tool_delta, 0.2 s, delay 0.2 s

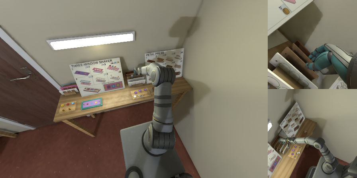R 14 614 675, -7 97 24, -26 -25 93, 18, tips 13 24 105, 18 55 106, 3 55 105. Base. Camera 1543, 0 79 61, 100 0 0

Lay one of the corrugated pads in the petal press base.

R499505523500500500499t500500500i500500500m500500500 B500500500
